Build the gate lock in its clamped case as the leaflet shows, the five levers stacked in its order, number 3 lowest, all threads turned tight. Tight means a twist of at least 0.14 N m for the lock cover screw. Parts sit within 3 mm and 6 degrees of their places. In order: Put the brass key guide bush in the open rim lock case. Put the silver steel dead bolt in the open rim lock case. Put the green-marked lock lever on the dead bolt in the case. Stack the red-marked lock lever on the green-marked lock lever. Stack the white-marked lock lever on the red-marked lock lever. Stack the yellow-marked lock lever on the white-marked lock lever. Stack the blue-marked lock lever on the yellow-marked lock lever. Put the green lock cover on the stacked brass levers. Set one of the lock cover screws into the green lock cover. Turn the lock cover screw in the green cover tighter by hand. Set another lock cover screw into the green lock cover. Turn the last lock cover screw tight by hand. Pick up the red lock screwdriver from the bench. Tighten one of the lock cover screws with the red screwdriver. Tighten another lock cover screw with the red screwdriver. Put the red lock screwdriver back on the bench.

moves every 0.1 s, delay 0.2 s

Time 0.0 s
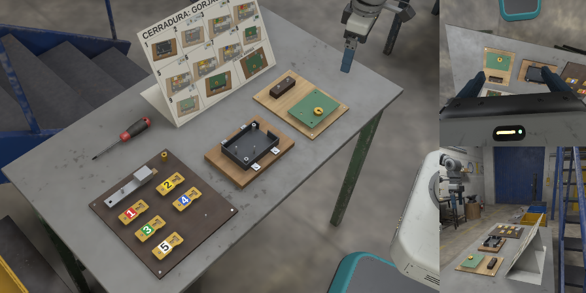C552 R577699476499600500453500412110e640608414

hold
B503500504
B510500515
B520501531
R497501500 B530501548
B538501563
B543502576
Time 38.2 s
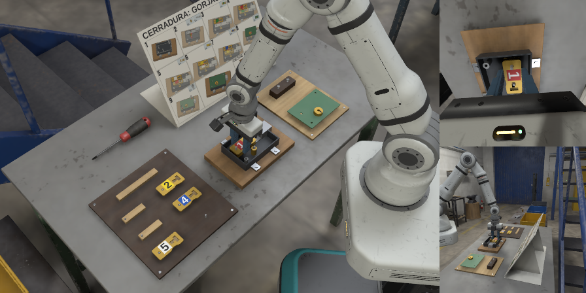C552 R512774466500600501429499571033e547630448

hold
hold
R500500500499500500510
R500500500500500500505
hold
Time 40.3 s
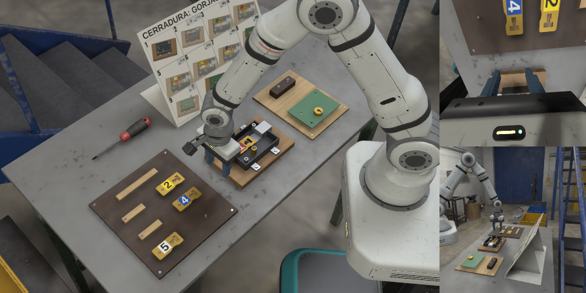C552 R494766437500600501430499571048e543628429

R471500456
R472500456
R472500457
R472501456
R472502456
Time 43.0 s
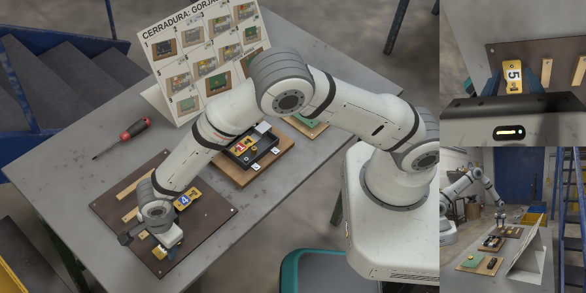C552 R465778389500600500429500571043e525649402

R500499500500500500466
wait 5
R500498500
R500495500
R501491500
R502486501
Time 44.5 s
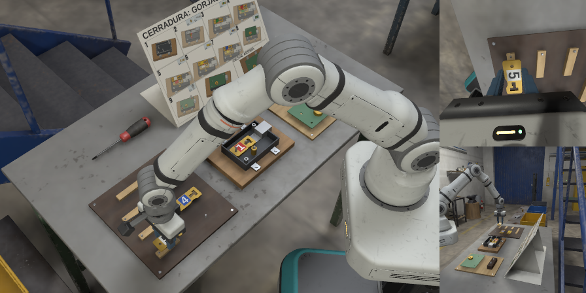C552 R467767393500600500429500571033e532639407

R529496546
R530499546
R530499547
R530500547
R529500547
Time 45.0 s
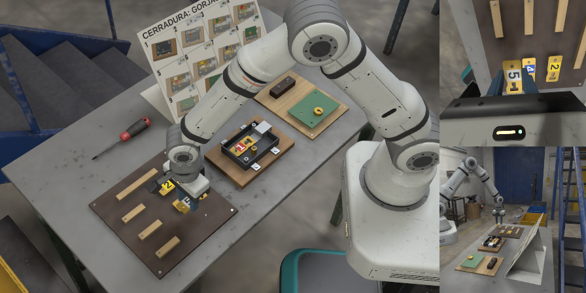C552 R482763417500600500429500571033e541630420

R529500546
R529500546
R529500547
R529501547
R529505546
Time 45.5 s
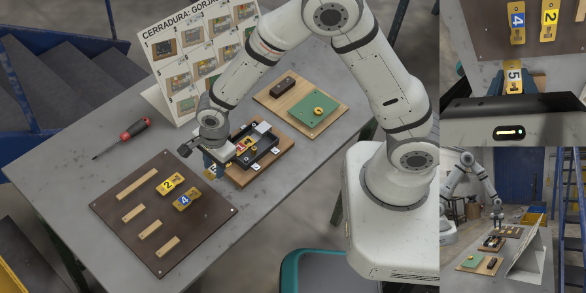C552 R498763442499600500429500571033e548625433

R527507543
R522508535
R516507525
R508505513
R503502505
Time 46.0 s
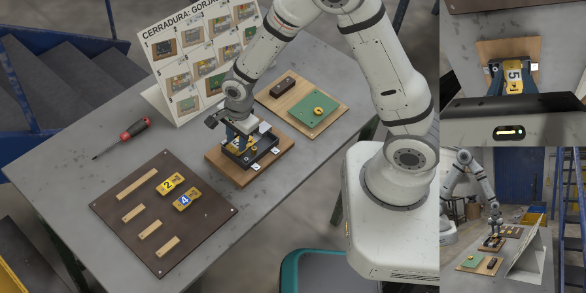C552 R511766463500600500429500571033e552626445

hold
hold
R500502500
R499506500
R499508500
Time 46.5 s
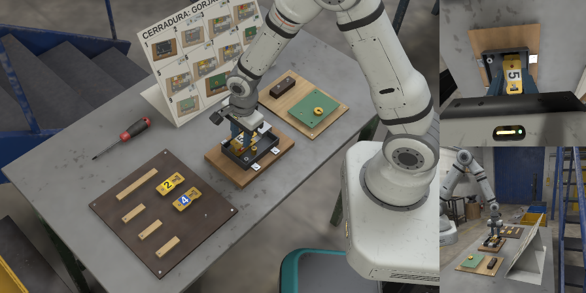C552 R513767466500600500429500571033e552626446

R500508500
R500511500
R500514500
R500511501
R500505500
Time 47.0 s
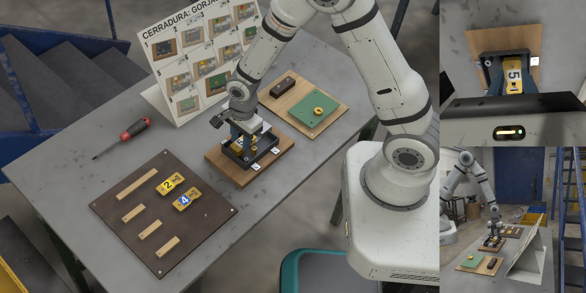C552 R512772466500600500429500571033e548630448

R500501500500500500500
hold
hold
R500500500500500500510
R500500500500500500505
hold
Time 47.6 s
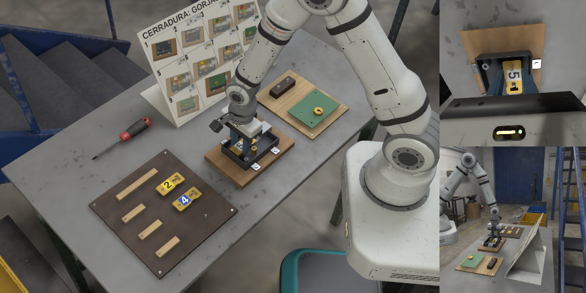C552 R512774466500600500429500571033e547630448

hold
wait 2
R500497501
R500493500
R500487500
R498484498500500500510
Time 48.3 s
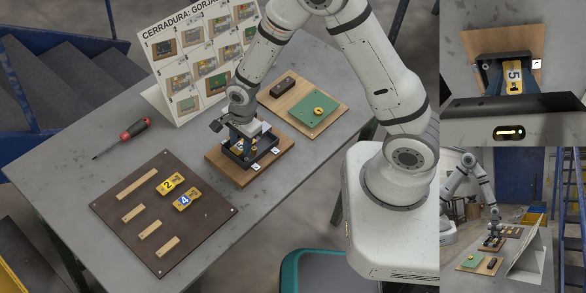C552 R512773466500600500429500571038e548630448

R487486492
R473489483
R461493476
R457497473
R455499472500501500500
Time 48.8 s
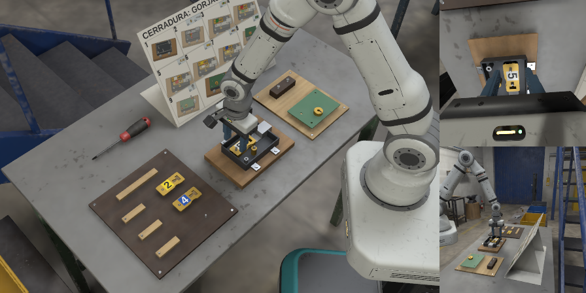C552 R505767461500600500429500571048e548628442

R455500472
R455501472
R455502473
R455505473
R458507474
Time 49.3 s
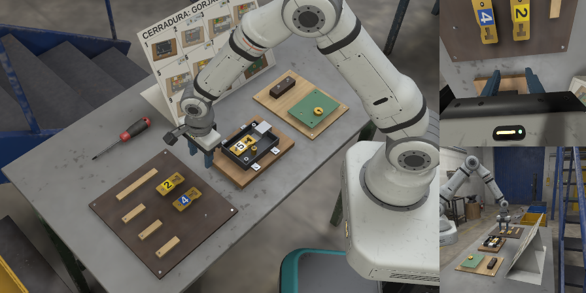C552 R481767446500600501430500571048e536635433

R466508478
R476507485499501501500
R487505492
hold
R500499500500500500500
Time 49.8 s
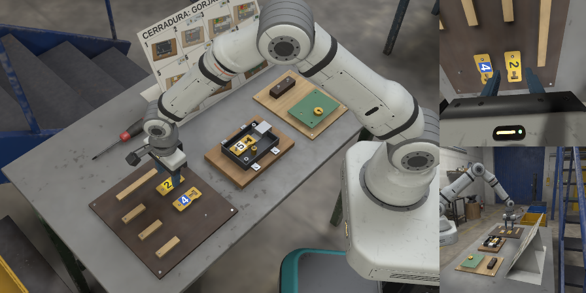C552 R463770435500600500430500572048e527644428

hold
hold
R501509501500499500500
R502517501500498501500
R502518501
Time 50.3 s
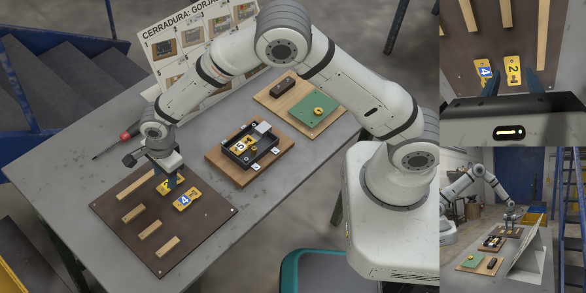C552 R463771435500600500430500572048e526645428

R501513500
R500507500
R500504500
R500502500
hold
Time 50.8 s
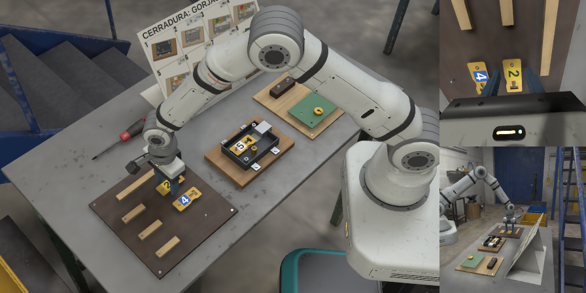C552 R463778435499600500429500571048e524648429

hold
R500500500500500500460
R500500500500500500460
R500499500500500500460
R500499500500500500460
R500499500500500500466
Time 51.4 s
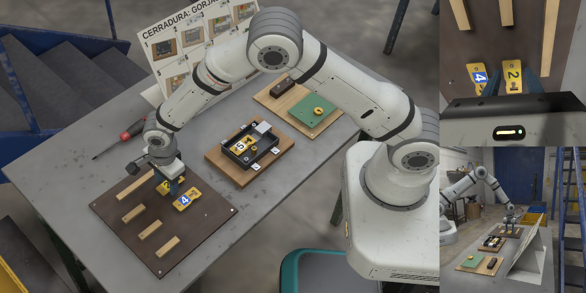C552 R463778435499600500429500571038e524648428

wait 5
R501498500
R501495500
R500491500
R501486501
R508477505
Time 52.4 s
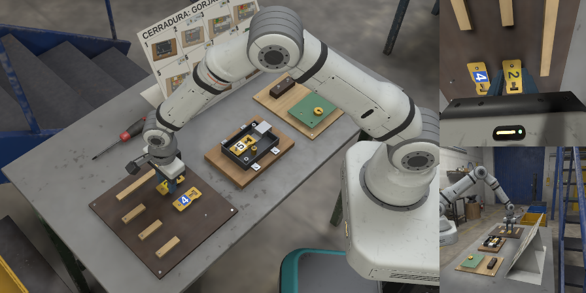C552 R463777435499600500429500571033e525647428

R518470511
R531471519
R541479525
R547489529
R549496530
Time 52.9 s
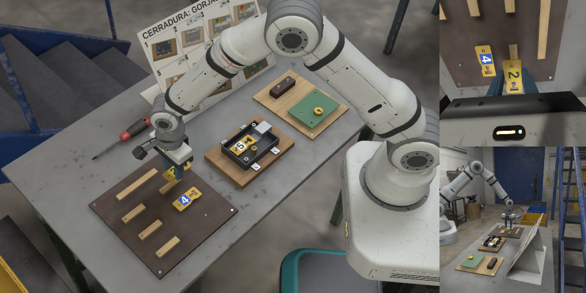C552 R473765441499600500429499571033e536635432

R549500530
R549501530
R548504530
R546507528
R537508523
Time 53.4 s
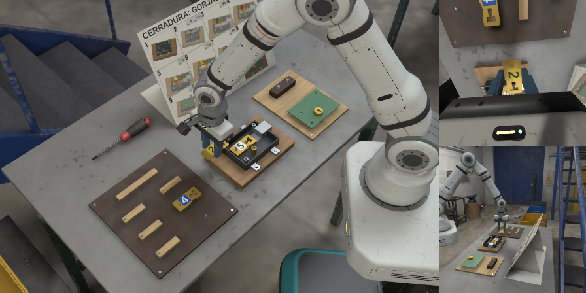C552 R498763457499600500429499571033e549627440

R526508517
R514505509
hold
hold
hold
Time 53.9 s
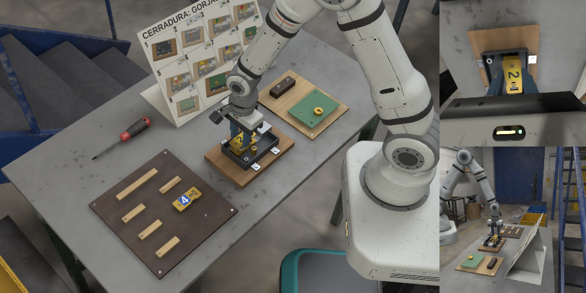C552 R513767466499600500429500571033e553626446

R500502499
R500505499
R500508499
R500508500
R500509500
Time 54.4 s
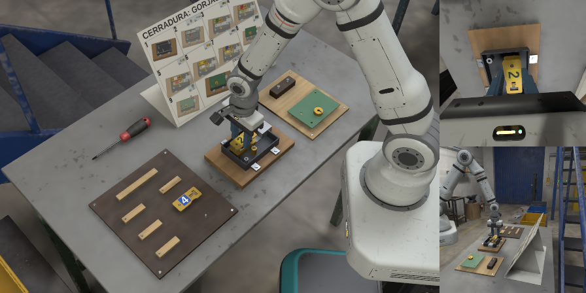C552 R513768466499600500429500571033e551627446

R500510500
R500508500
R500504500
hold
hold
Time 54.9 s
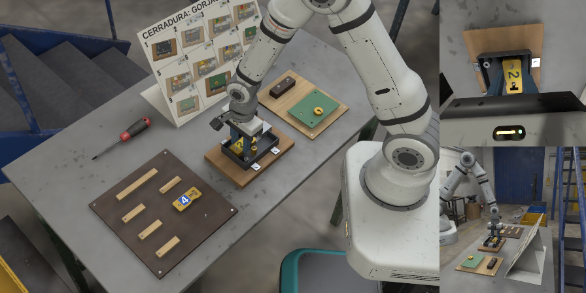C552 R512773466499600500429500571033e548630448

R500500500500500500510
R500500500500500500505
hold
hold
hold
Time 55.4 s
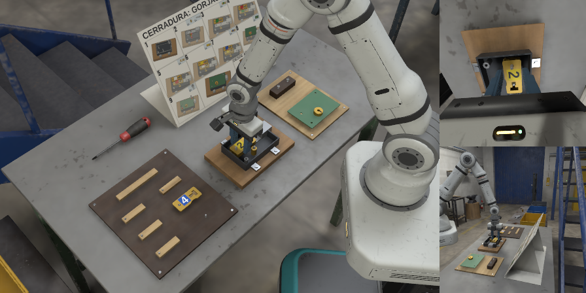C552 R512773466499600500429499571038e548630448

hold
R501492500
R499484498500500500510
R489483487
R478488475
R469493466
R466496463
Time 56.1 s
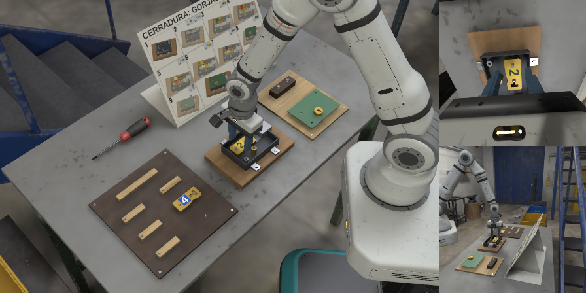C552 R510768462499600500429499571048e550627443

R466498462500501500500
R466500462
R465501461
R466502462
R467505462
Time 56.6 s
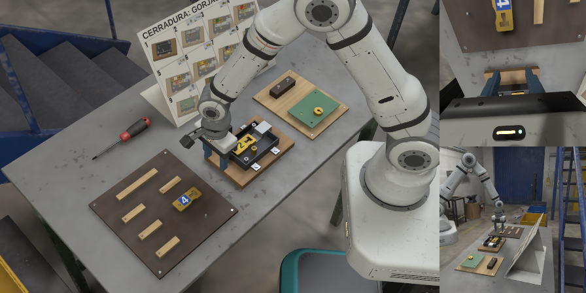C552 R492766442500600501430500571048e542630431

R468508464
R474509471499501500500
R481508480
R491504490
R497501496
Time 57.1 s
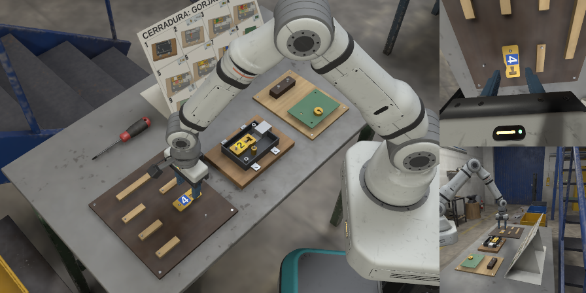C552 R476770424500600500431500572048e532637422

hold
hold
R501509500500499500500
R502518501500498500500
R501519500
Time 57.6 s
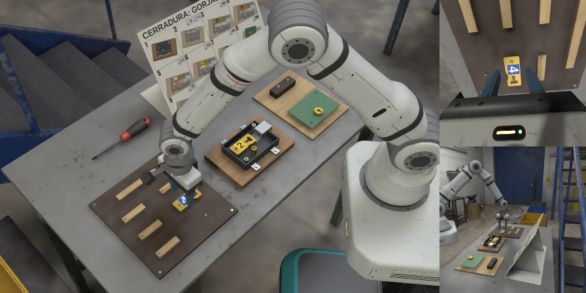C552 R474771423500600500431500572048e531639421

R500513500
R501507500
R500503500
R500501500
hold
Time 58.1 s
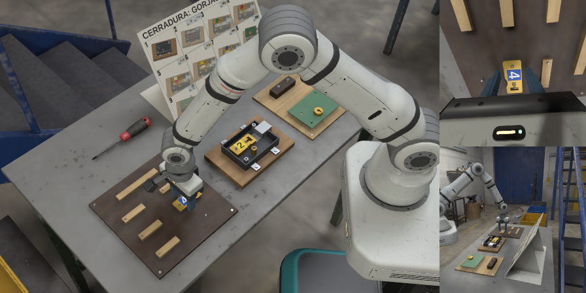C552 R475778423500600500429500571048e528642422

hold
R500500500
R500500500500500500460
R500500500500500500460
R500500500500500500460
hold
R500500500500500500462
hold
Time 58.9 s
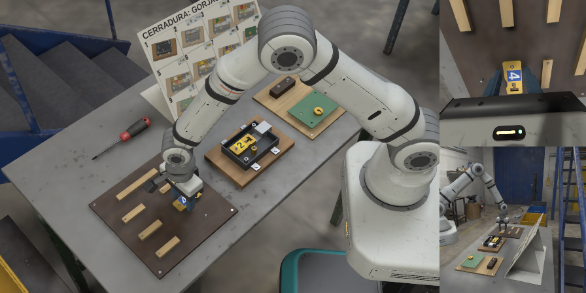C552 R475778423500600500429500571034e528643422

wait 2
R500498500
R500495500
R501491500
R502486501
R506477507
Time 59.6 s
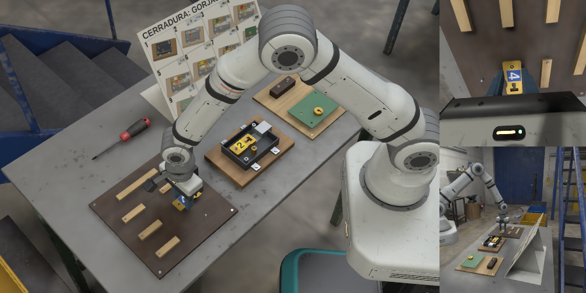C552 R475777423500600500429500571033e529641422

R513470515
R523471526
R531478535
R536488540
R537496542
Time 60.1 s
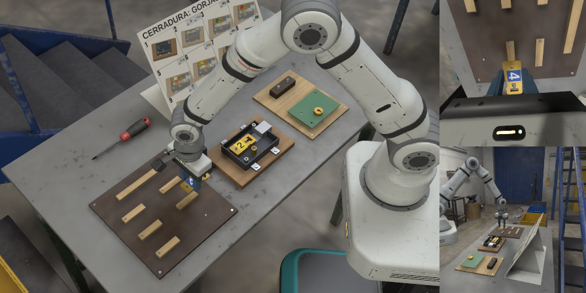C552 R484764433500600499429500571033e540631427

R538500542
R537502542
R537505542
R535507540
R529508532
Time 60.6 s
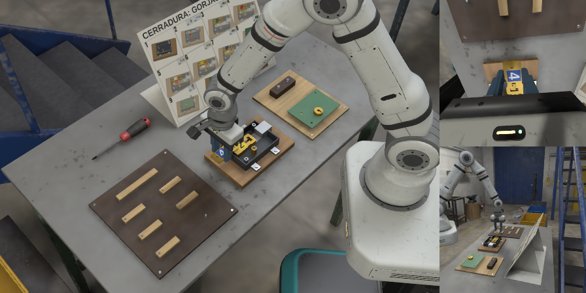C552 R503764455500600499429500571033e550626439

R521508522
R511505512
hold
hold
hold
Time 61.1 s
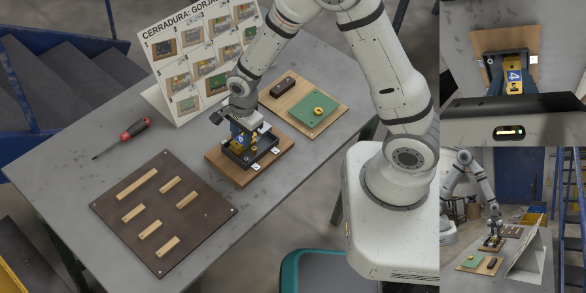C552 R512767466500600500429500571033e552626446

R499503500
R499506500
R499508500
R500507500
R500507500
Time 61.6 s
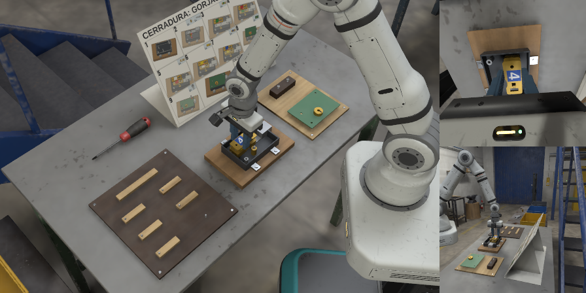C552 R512769465500600500429500571033e551627446

R500507500
R500505500
R500503500
hold
hold
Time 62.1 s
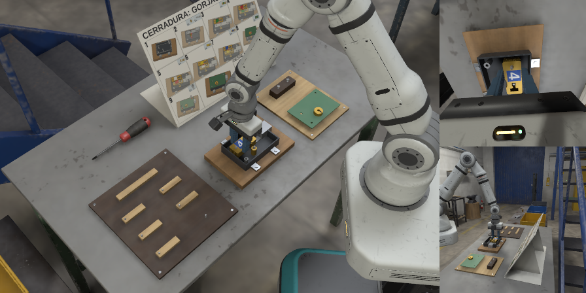C552 R512772465500600500429500571033e548629447

R500500500500500500510
R500500500500500500505
hold
hold
hold
hold
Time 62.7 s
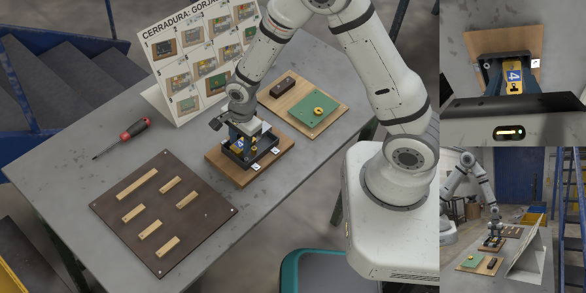C552 R512772465500600500429500571038e548629447

R500493500
R502486502500500500506
R513481508
R526482515
R537486522
R543492526
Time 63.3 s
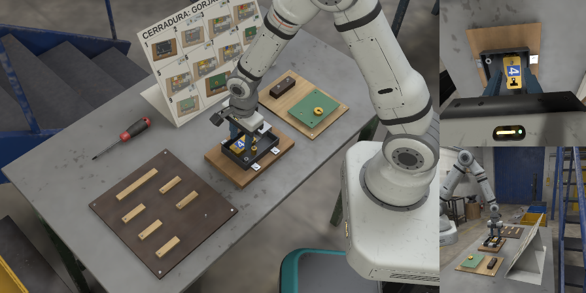C552 R515767468500600500429500571044e556624447

R546497528
R546500528
R546500528
R546500528
R547500528
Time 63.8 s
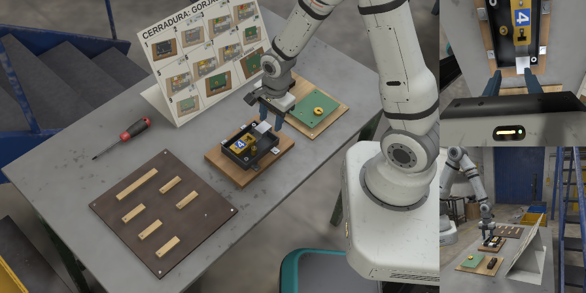C552 R538764481499600500429500571044e569621455

R547502528
R546503528
R543505527
R535505523
R526505517
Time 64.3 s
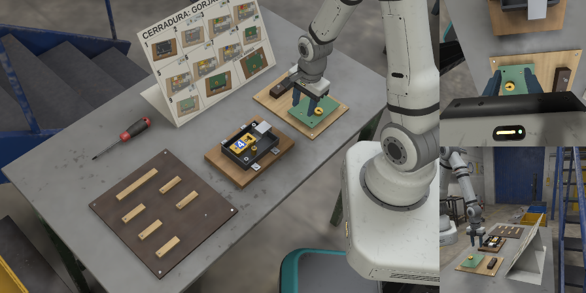C552 R562764496499600500429500571044e582621464

R514503509
hold
hold
hold
R500506500
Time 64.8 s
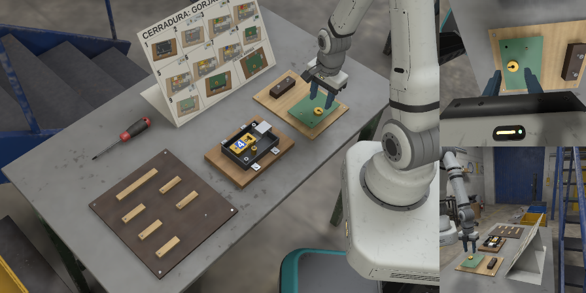C552 R572766502500600500429500571044e585622467

R500511500
R500516501
R501518501
R501518501
R500516500
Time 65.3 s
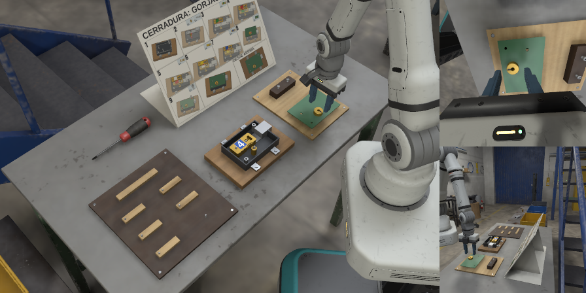C552 R572771502500600500429500571044e583626473

R500511500
R500505500
R500501501
hold
hold
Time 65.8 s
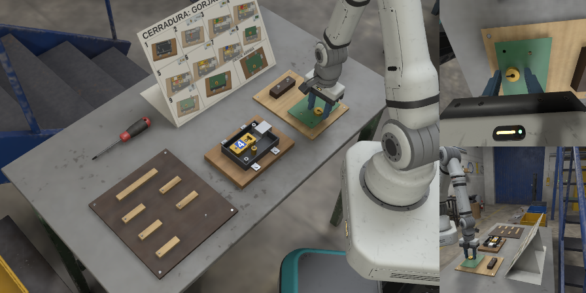C552 R572777502500600500429500571044e582629477

R500500500500500500460
R500500499500500500460
R500500500500500500460
R500500500500500500464
hold
hold
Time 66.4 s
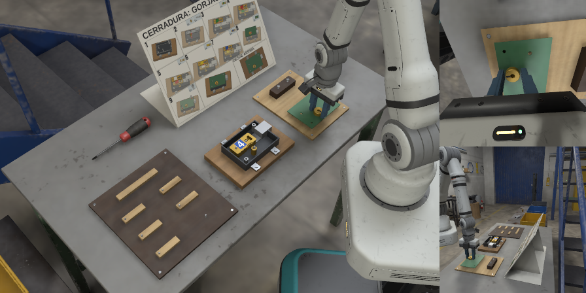C552 R572777502500600500429500571026e582629477

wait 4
R500496500
R499490499
R494479496
R488470490
R478467482
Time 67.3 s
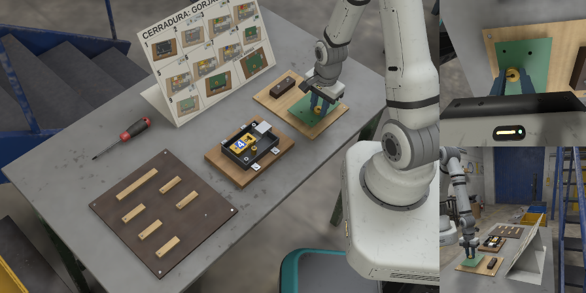C552 R571773502500600500429500571026e582626473

R469472475
R462483471
R459492468
R458498467
R457499467
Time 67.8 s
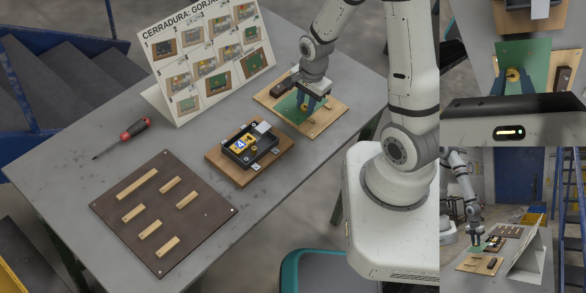C552 R554762489501600500429500571026e577619456

R457500467
R458502467
R459505468
R460507470
R467507475
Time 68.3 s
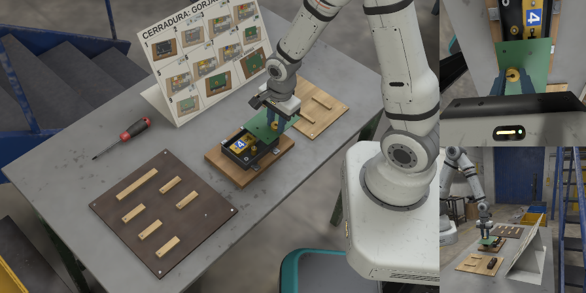C552 R532763471501600500429500571026e565620448

R476507482
R488504490
R496501497
hold
hold
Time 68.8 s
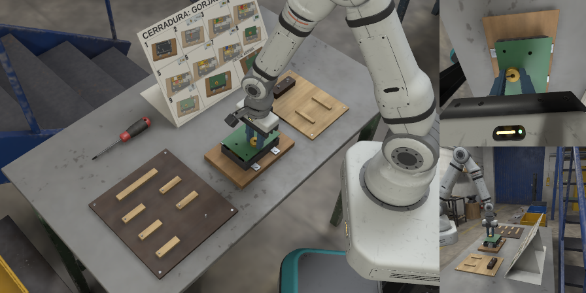C552 R522766463500600500429500571026e557623444

hold
R500502500
R500505500
R500507500
R500506500
R500505500
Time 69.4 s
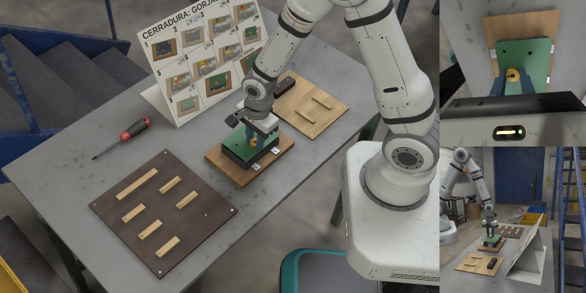C552 R522768463500600500429500571026e555624445

R501503500
hold
hold
R500501500500500500510
R500501500500500500507
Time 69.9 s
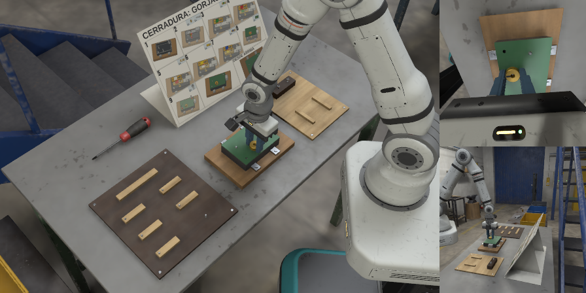C552 R522770463500600500429500571026e554625446

hold
hold
R500500500
hold
hold
hold
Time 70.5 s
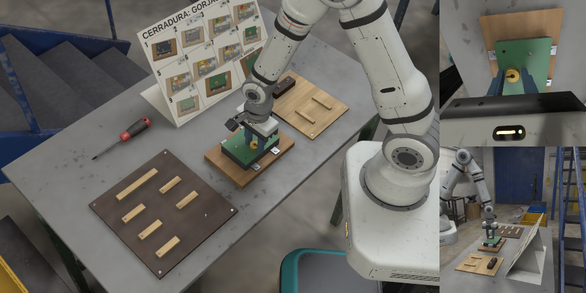C552 R522770463500600500429500571033e554625446

hold
R500494500
R501488502500497500487
R504487509500484500500
R506489517500469500500
R507492524500457500500
R509495527500451500500
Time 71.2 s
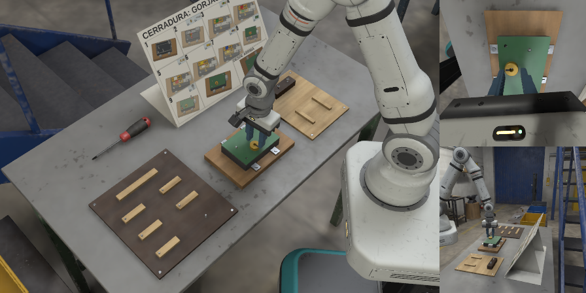C552 R523765467500600500415500553021e558623446

R511498528500448500500
R511499529500447499500
R510500529500446499500
R509500529500446500500
R510500529500446500500
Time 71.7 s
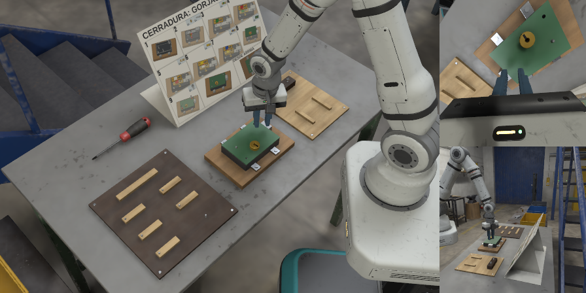C552 R528764482500600500407500463020e563623454

R510500529500447500500
R510500529500447500500
R510500529500447500500
R510499529501446500500
R510499528501446500500
